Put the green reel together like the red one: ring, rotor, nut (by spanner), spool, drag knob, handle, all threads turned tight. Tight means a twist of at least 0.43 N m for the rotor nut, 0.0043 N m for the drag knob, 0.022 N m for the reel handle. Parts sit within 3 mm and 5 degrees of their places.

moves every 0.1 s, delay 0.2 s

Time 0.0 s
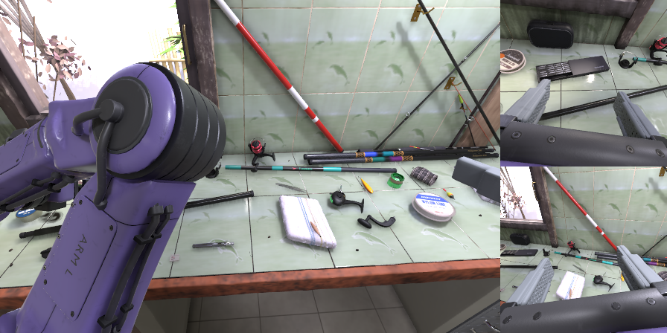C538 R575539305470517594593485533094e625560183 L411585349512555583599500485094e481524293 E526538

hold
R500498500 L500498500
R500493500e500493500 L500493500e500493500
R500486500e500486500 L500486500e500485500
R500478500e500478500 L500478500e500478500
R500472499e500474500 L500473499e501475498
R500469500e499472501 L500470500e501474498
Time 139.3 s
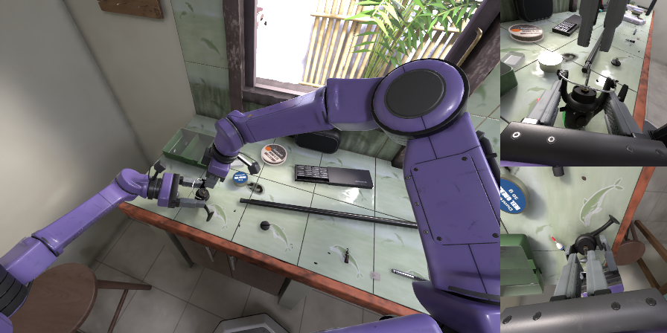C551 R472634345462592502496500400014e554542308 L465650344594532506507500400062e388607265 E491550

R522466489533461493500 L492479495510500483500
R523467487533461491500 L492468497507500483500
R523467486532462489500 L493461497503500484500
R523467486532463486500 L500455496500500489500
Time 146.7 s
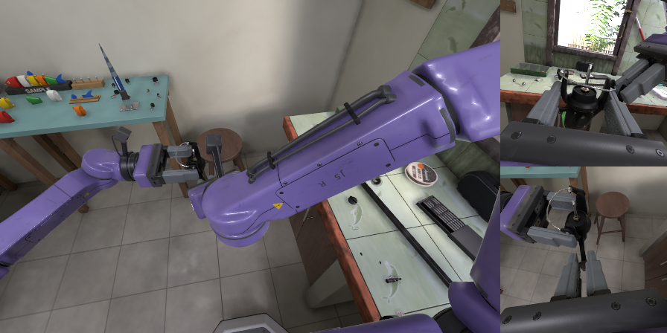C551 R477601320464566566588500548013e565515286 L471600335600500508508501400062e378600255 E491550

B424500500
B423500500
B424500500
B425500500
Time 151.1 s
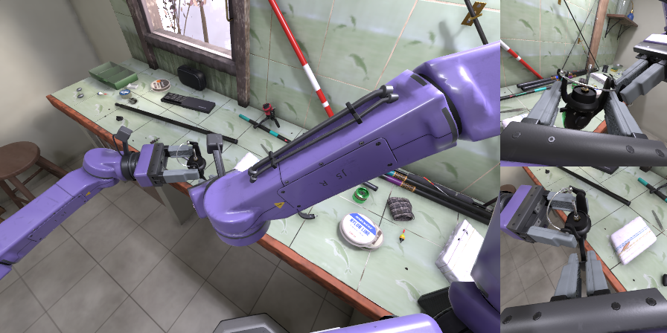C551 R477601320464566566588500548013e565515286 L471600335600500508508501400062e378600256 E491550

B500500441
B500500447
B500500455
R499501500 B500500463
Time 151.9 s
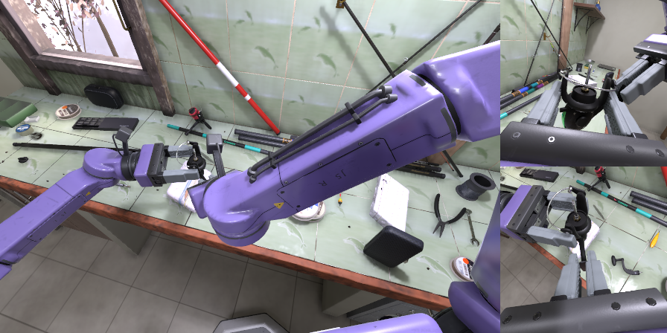C551 R477601320464566566588500548013e565515286 L471600335600500508508501400062e378600256 E491550

hold
hold
hold
hold
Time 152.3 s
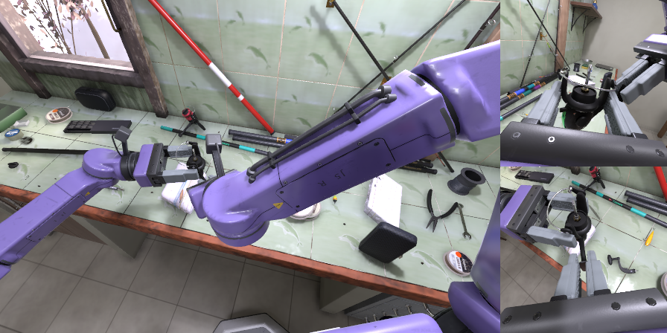C551 R477601320464566566588500548013e565515286 L471600335600500508508501400062e378600256 E491550

R500500500500500500521 L500500500500500500500
hold
hold
L500500500
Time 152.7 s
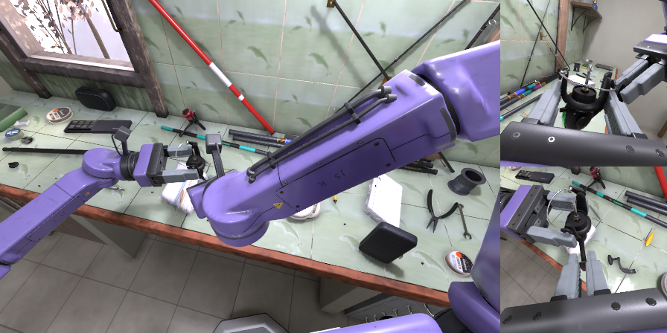C551 R477601320464566566588500548028e565515286 L471599335600500508508501400062e378600256 E491550

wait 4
R501499500
hold
hold
hold
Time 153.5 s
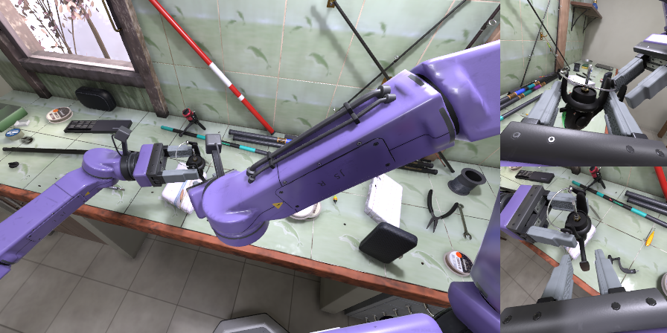C551 R477601320464566566588500548034e565515286 L471600335600500508508501400062e378600256 E491550

hold
R506494489
R512488478
R516483470
R519485473499502501500
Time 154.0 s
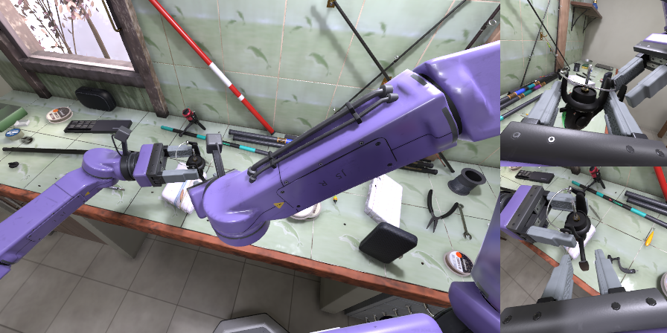C551 R478599318464566566588500548034e567514284 L471600335600500508508501400062e379599255 E491550

R528495492493509507500
R537507516486518514500
R543514535481524518500
R545517542480526519500e554533511
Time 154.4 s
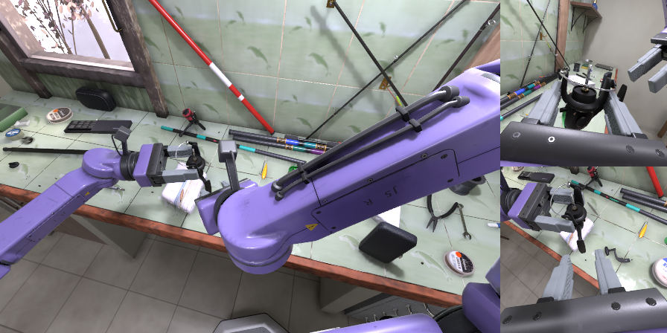C551 R485595311464567566589504545034e574513281 L471599335600500508508501400062e378600256 E491550

R547516542481526518500
R548515539483526516500
R551514536483527516500
R554515532483528516500
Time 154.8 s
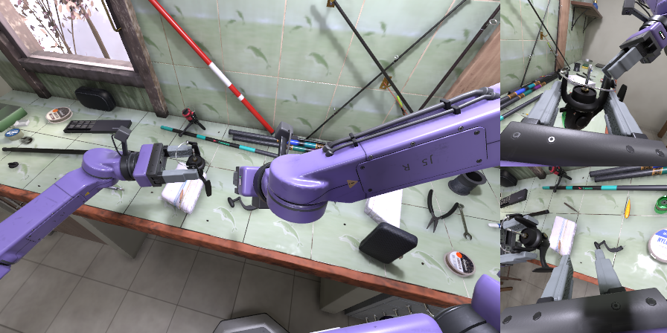C551 R500600324467574559594533512034e594524284 L471600335600501508508501400062e378599255 E491550

R559515524482529516500
R562515516483530515490
R564515508483531514500
R564515503484531513500
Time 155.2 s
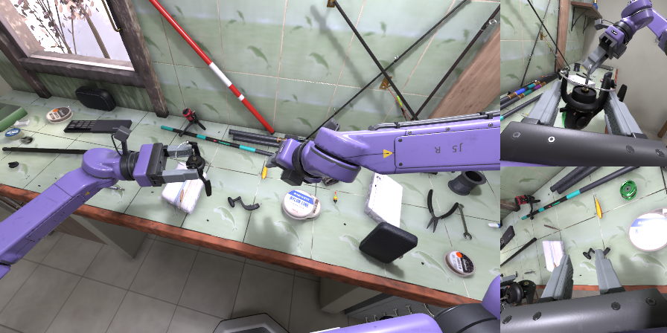C551 R520606336470580553582549471034e613539280 L471600335600500508508501400062e378599255 E491550

R563515501484531512500
R563515499484531512500
R564515498484532511500e518573462
R564515496485532511500e508567462
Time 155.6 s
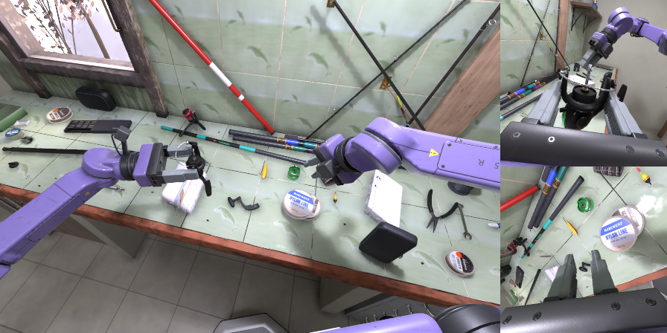C551 R546612338475586545549551430024e630566264 L471599335600500508508501400062e378599256 E491550

R566515494485533509500e502554463
R566514493486533508500
R566514493486533507500
R566514493487533507500
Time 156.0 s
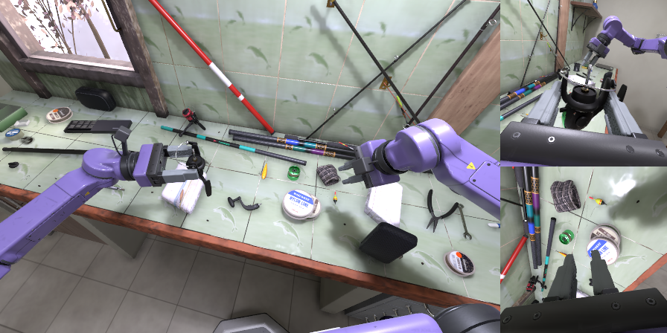C551 R566617337478590539515542411024e632584253 L471600335600500508508501400062e378600256 E491550

R566514492487533507500
R565513492487533506500
R565512492488533505500
R565512492488534504500
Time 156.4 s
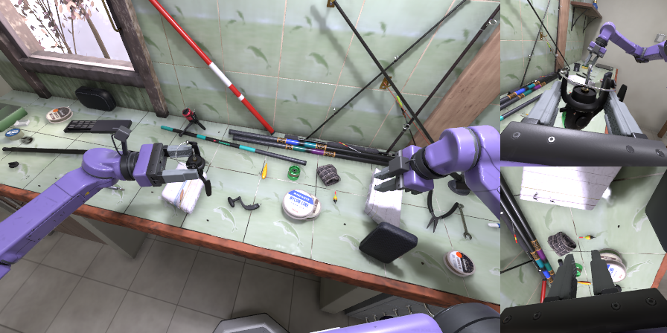C551 R590623334482593531473526407024e630595242 L471599335600500508508501400062e378599256 E491550

R566513492489534504500
R566513492489534503500
R566512493489535502500
R566512494489535501500
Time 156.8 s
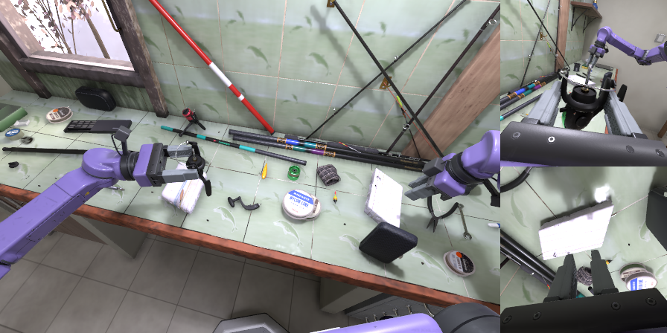C551 R613628331486596523435509424024e629598238 L471599335600500508508501400062e378599256 E491550

R566512495490536501500
R566512496491536500500
R565513497491536499500
R564516498491536499500
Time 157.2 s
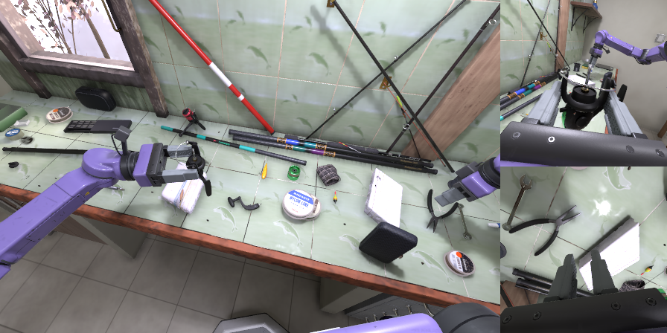C551 R637633328491599514409498458024e630596239 L471599335600500508508501400062e378599256 E491550

R559524499492536498500
R551532500493536497500
R536536500494531496500
R522535501496525496500e500494517
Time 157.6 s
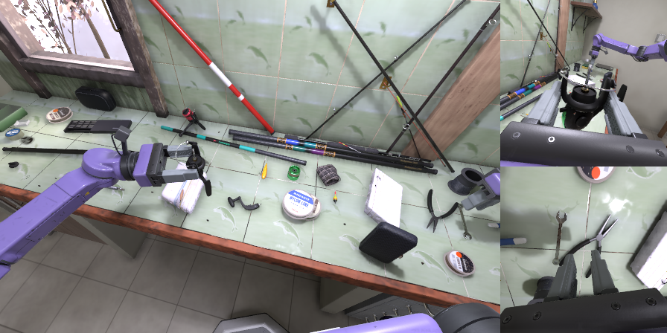C551 R660641327495600506400495503024e631592246 L471599335600500508508501400062e378599256 E491550

R510529501498515497500e500494510
R504522501
R501513501500502499500
hold
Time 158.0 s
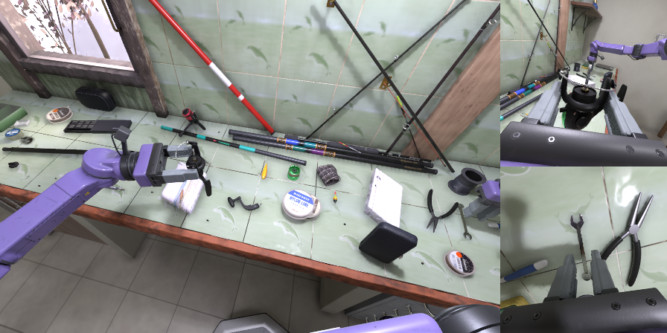C551 R669654326499600500406499535024e631590252 L471599335600501508508501400062e378599255 E491550

R501500501
hold
hold
hold
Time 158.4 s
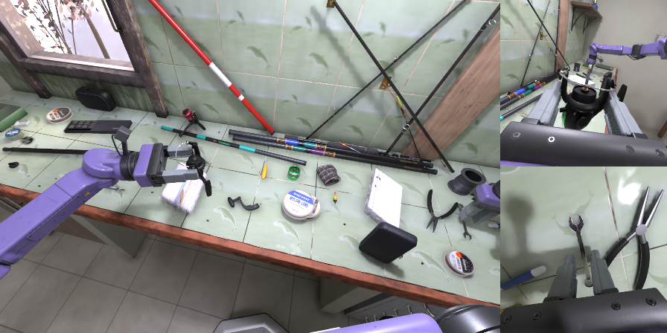C551 R669658326500600499407500537024e631590253 L471600335600500508508501400062e378600256 E491550

R501505500501500500500
R501510501
R501513500
R500511500
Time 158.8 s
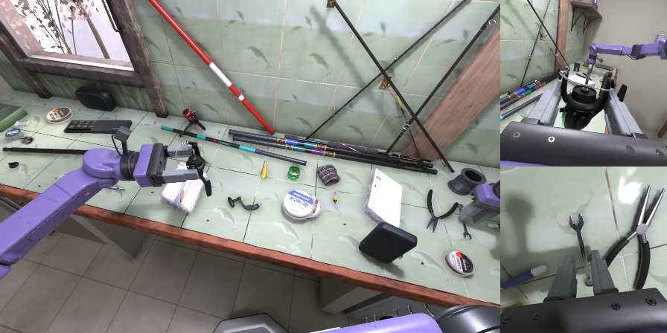C551 R670659327500600500407500537024e631590253 L471600335600500508508501400062e378600256 E491550

R500507500
hold
hold
hold
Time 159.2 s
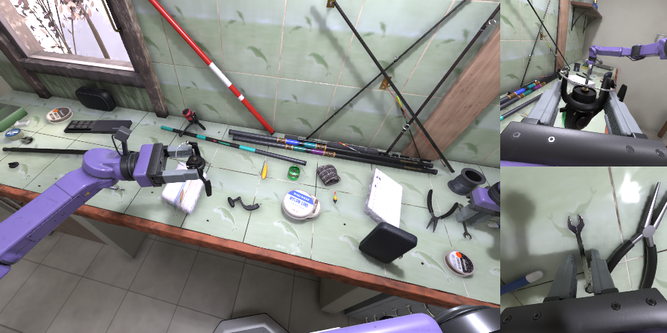C551 R670662327500600500407500537024e630592254 L471600335600500508508501400062e378600256 E491550

hold
R500501500
R500502500
R500503499
R500503499
R500503500
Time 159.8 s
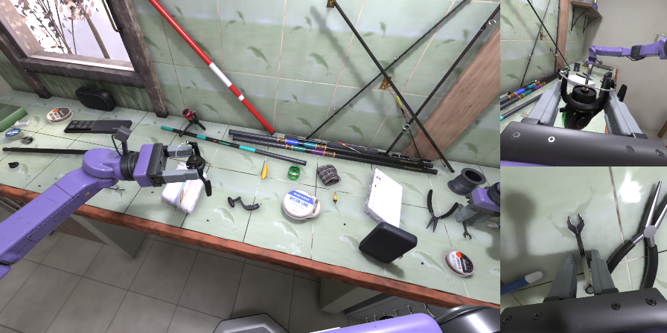C551 R670663327500600500407500537024e630592254 L471600335600500508508501400062e378600256 E491550

R500503500
R500504500
R500500500
hold
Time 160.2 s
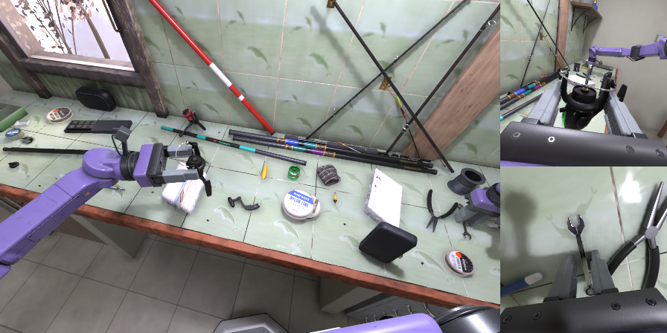C551 R670663327500600500407500537024e630592255 L471600335600500508508501400062e379600256 E491550

hold
hold
hold
hold
hold
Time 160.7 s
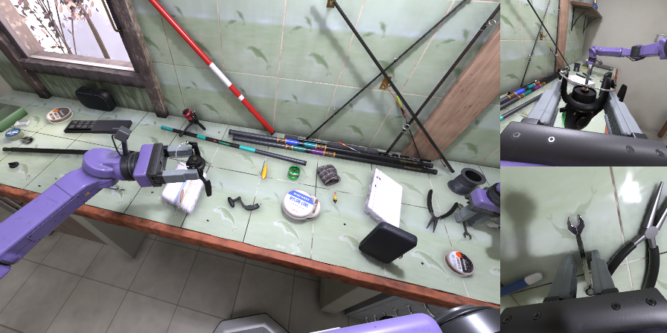C551 R670663327500600500407500537024e630592254 L471600335600500508508501400062e378600256 E491550

R500500499500499500476
hold
hold
R500500500
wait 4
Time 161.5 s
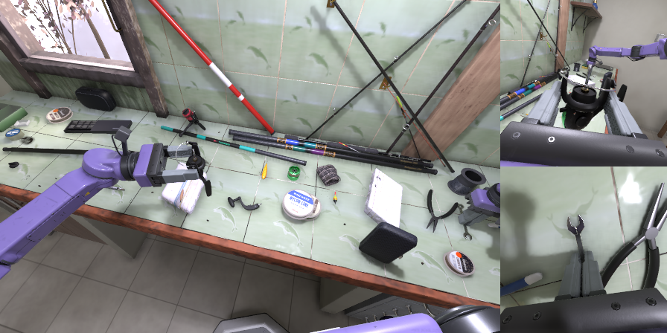C551 R670663327500600500407500536007e630592254 L471600335600500508508501400062e378600256 E491550

R500483500500499500500
R500466500500494500500
R498448500500480499500
R494442500500466499500
R484440501499456499500
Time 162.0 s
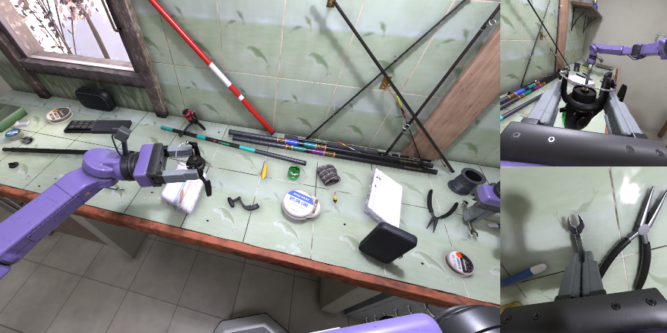C551 R670653327500600501404500527007e631589252 L471600335600500508508501400062e378600256 E491550

R473445502499453499500
R460454503499452499500
R450464504499452499500
R443472504499452499500
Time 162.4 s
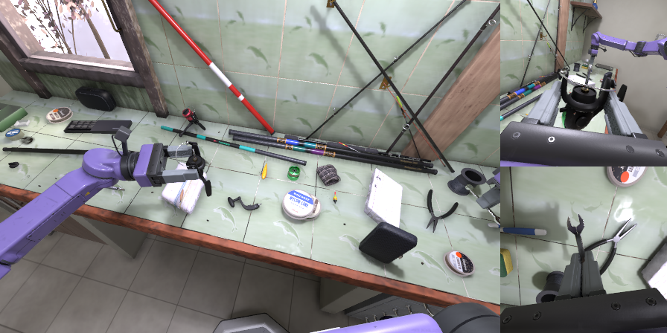C551 R661633327502600501404502472007e632585248 L471600335600500508508501400062e378600256 E491550

R439478504499452499500
R438481504498452500500
R438482504498452500500
R438482505498452500500
